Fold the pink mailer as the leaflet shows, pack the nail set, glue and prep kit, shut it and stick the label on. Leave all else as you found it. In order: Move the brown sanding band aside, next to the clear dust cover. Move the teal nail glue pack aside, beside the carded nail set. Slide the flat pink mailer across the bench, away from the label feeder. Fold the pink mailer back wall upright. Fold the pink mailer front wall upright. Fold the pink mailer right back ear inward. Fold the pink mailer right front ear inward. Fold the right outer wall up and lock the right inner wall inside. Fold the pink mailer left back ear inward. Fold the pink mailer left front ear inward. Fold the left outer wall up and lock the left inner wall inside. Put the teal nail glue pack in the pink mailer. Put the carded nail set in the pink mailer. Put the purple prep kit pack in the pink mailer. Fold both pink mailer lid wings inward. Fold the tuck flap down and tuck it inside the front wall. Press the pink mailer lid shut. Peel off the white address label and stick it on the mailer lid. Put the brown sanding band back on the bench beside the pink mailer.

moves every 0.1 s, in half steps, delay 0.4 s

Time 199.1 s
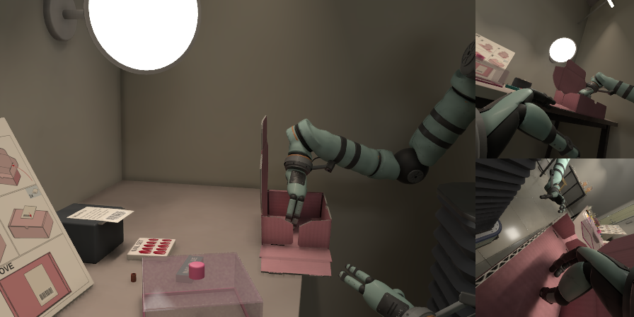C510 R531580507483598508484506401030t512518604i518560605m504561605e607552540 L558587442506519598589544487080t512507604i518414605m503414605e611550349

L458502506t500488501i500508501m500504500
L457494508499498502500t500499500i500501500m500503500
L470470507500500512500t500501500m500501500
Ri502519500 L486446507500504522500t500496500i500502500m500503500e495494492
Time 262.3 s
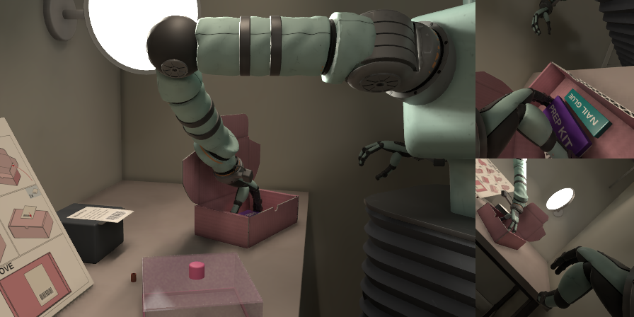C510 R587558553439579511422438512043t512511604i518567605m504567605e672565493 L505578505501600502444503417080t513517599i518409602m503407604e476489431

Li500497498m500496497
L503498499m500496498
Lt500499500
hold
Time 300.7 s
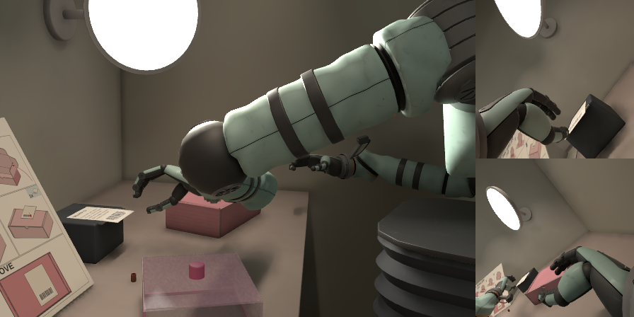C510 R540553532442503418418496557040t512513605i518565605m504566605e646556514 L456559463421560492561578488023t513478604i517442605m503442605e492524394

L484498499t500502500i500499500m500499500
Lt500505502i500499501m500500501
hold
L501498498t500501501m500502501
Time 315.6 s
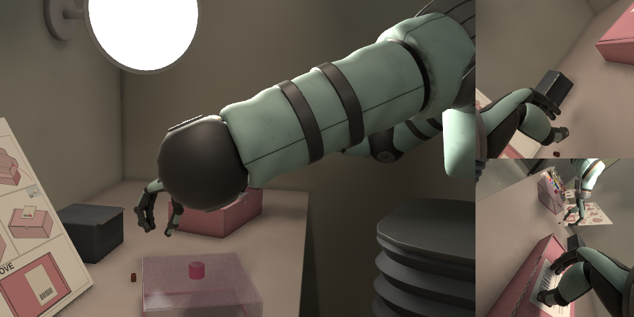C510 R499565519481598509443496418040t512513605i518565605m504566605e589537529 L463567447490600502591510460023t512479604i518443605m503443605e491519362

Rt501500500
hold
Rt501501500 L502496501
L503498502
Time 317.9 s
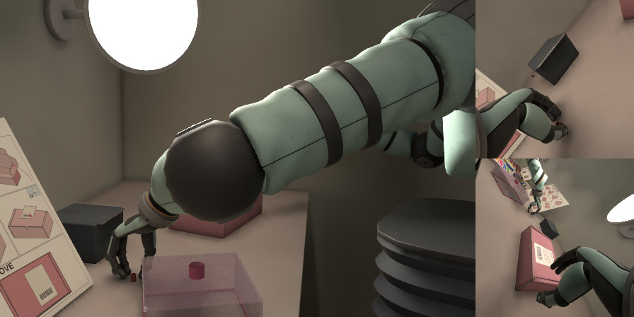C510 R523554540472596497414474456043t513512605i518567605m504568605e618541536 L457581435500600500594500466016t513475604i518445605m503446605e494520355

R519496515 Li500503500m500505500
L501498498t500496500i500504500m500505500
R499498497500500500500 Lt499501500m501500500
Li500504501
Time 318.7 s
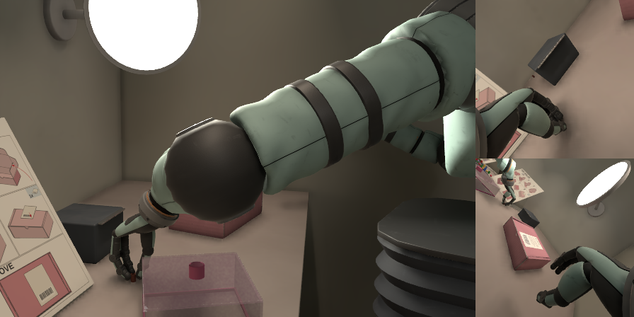C510 R536552552466594494408465483043t513512605i518567605m504568605e634543534 L457581435500600500594500466004t513470605i518453605m504453605e494520355

R503498499 L499498497t501488496i499504497m500504498
Lt500491497m500505498
Lm500507497
Lt499494498
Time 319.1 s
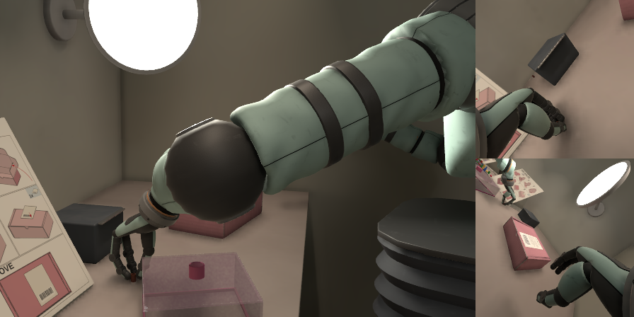C510 R536551552466594494408466483043t513512605i518567605m504568605e634543534 L457581435500600500594500466000t513468604i518457605m504453605e494520355

hold
L503492499
L508476503
L517462511500504500500
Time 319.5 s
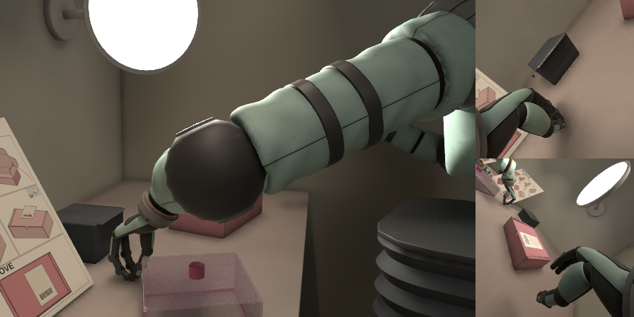C510 R536552552466594494408466483043t513512605i518567605m504568605e634543534 L457581435500600500594500466000t514466604i517459603m503453605e494520355

L536464530500512500500
L554470546500520500500e489496524
R500498500 L565478554500524500500e490502531
L572484558500526500500t497494498
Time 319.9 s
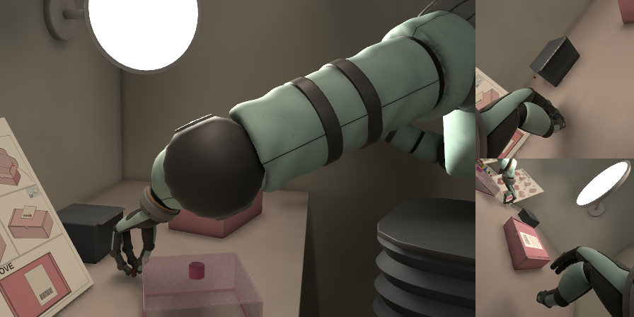C510 R536552552466594494408466483043t513512605i518567605m504568605e634543534 L459576436500600500594500465000t514466604i517460603m503453605e493519355

L577490561501526498500
L578494559501526498500
L579496558500526500500t498494498m500505498
L578496559500526500500t498497499i501499501m500504499
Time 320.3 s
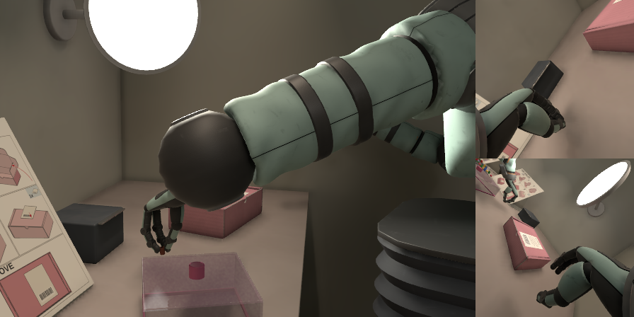C510 R536552553466594494408466483043t513512605i518567605m504568605e634543534 L472572448499600500586501449000t514466604i517460603m503454605e491520361

L576498560501526498500t498498499e502516560
L574498562501526498500t498496499m501504498
L566500564500524500500t498497499m501503498
L558502568500524500500
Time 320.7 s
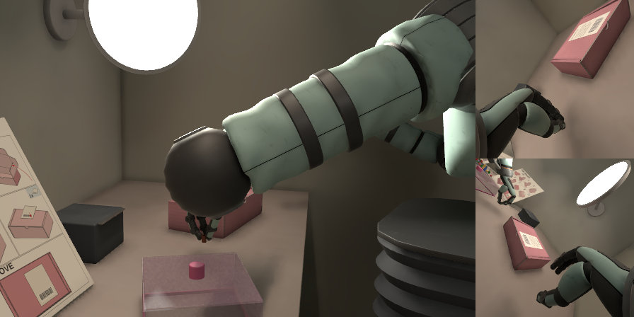C510 R536552553466594494408466483043t513512605i518567605m504568605e634543534 L490571461499600500574500433000t513467604i517458604m503454605e492525372

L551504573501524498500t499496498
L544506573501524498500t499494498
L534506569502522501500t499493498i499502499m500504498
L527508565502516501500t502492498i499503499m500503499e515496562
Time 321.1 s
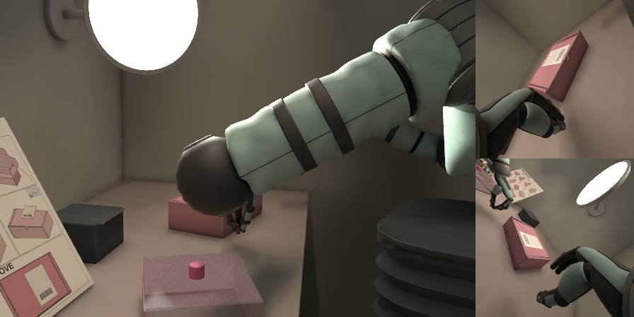C510 R536552553466594494408466483043t513512605i518567605m504568605e634543534 L504572476499600499560500420000t512468604i518458604m504454605e493529387

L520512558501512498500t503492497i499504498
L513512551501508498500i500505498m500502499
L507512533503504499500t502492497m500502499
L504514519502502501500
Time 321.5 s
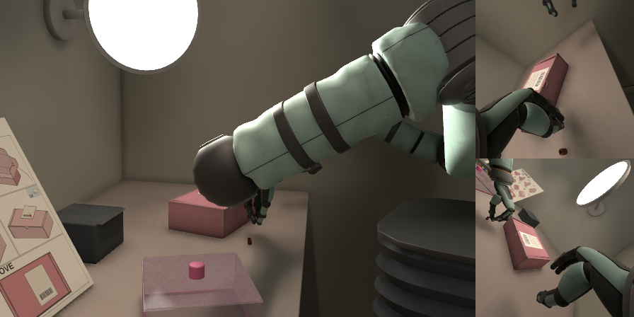C510 R536552553466594494408466483043t513512605i518567605m504568605e634543534 L512574491499600499548500412000t511465603i517458604m504457604e496530399

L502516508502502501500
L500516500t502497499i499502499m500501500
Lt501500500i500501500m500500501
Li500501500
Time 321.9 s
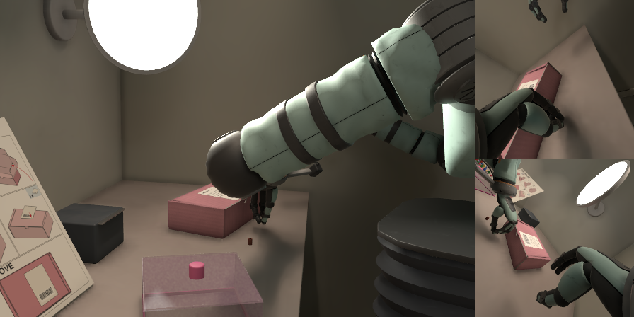C510 R536552553466594494408466483043t513512605i518567605m504568605e634543534 L515578501500600499543499410000t512464603i518458604m504457604e500530410

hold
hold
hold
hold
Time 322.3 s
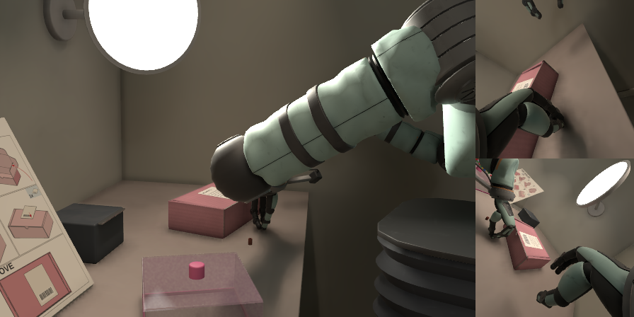C510 R536552553466594494408465483043t513512605i518567605m504568605e634543534 L515581502500600500542500409000t512465604i518457605m504457605e501531410

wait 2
L500480486
L498466470t501502500i500497500m500496500
L490470456t501509501i500491501m500490501
L480482442t501512501i500487500m500488500
L475492434i500489500m500490500
L474496436m500495500e478490441
L477504447e485490450
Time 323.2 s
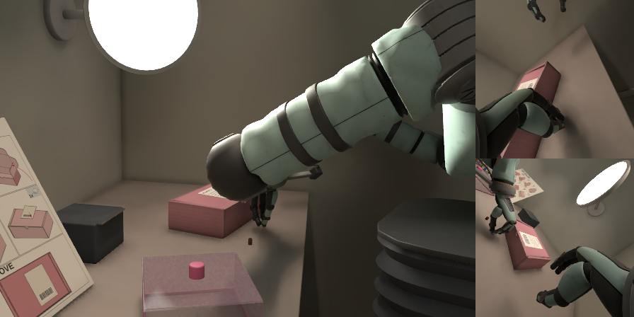C510 R536552553466594493408465483043t513512605i518567605m504568605e634543534 L514577499499600500542500409000t512466604i518457605m504456605e499530407

L485512460
L492520476
L498526489
L499516494
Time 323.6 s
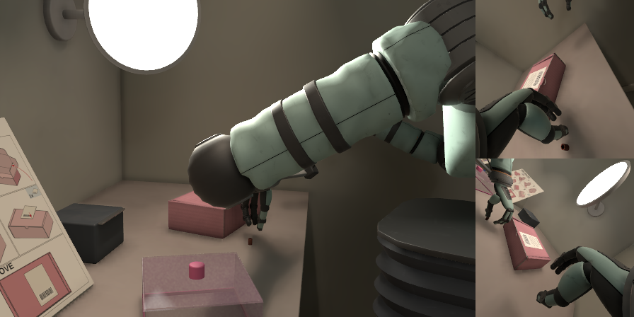C510 R536552553466594494408465483043t513512605i518567605m504568605e634543534 L508575484499600500542501409021t513477605i518444605m504444605e493528391

hold
L501498498
hold
hold
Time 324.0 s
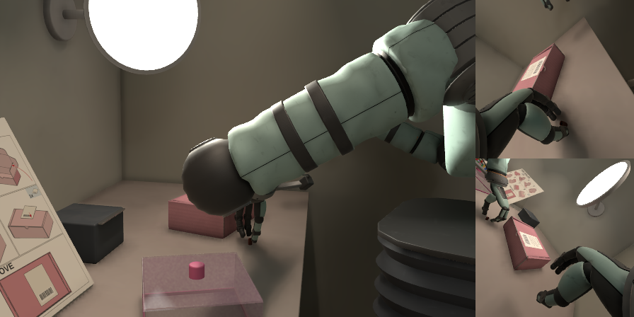C510 R536552553466594494408465483043t513512605i518567605m504568605e634543534 L507580480500600500542500409021t513478605i518443605m504444605e494530388

hold
Lt500494500i500504500m500505500
hold
Li500504500m500505500
Lt500495500i500504500m500506500
Lt500496500i500504500m500505500
Lt500495500i500504500m500506500
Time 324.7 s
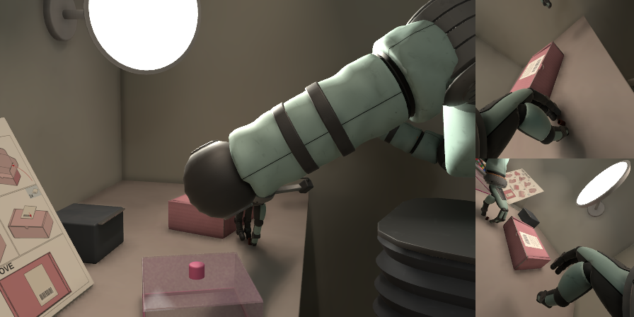C510 R536552553466594494408465483043t513512605i518567605m504568605e634543534 L507581480500600500542500409019t513477605i518444605m504445605e494530388

Lt500495500i500505500m500506500
Lt500495500i500505500
Lt500498499i500501499m500501499
Lt500493497i499503498m500501498
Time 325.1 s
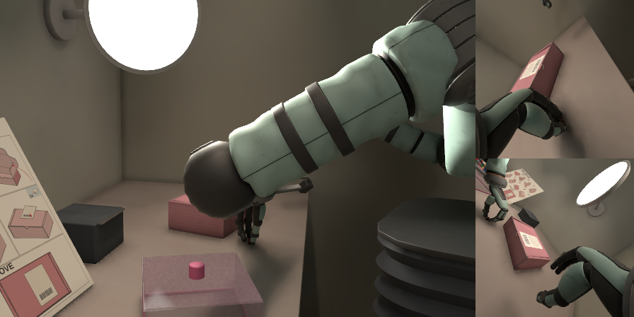C510 R536552553466594494408465483043t513512605i518567605m504568605e634543534 L507581480500600500542500409007t513470605i518449605m504452606e494530388

Lt501489496i499505498m500502498
hold
Lt500492497i500506498m500503499
Li500507497
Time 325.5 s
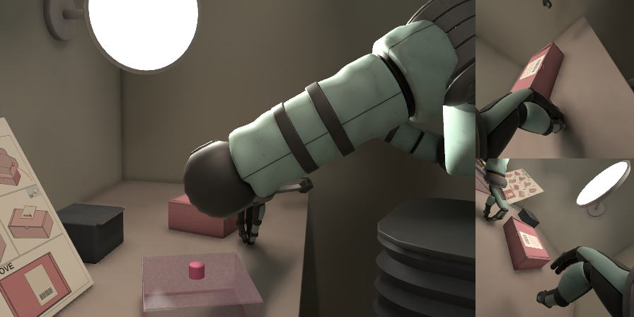C510 R536552553466594494408465483043t513512605i518567605m504568605e634543534 L507581480500600500542500409001t513468605i518452606m503456606e494530388

hold
L501498498t499496499i499504499
hold
Lt500495498
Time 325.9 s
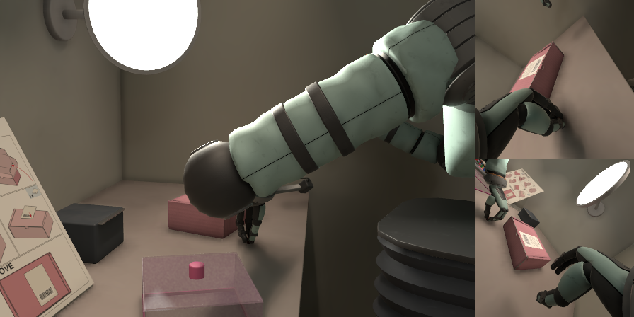C510 R536552553466594494408465483043t513512605i518567605m504568605e634543534 L507581480500600500542500409000t514465604i518452605m503455605e494530388

hold
hold
L504488505
L509478515t500494498
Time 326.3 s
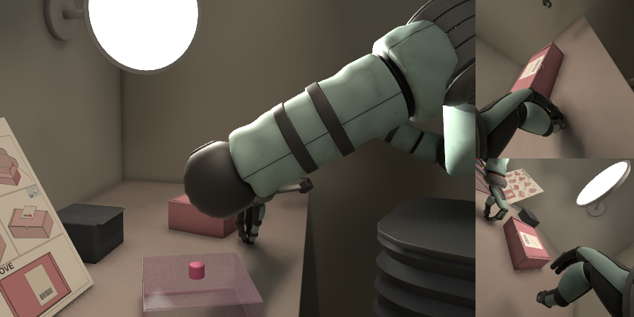C510 R536552553466594494408465483043t513512605i518567605m504568605e634543534 L507581480500600500542500409000t513466605i518452605m503456605e494530388

L517482532i500505498
L522488547
L524494556t499493498
L521498556
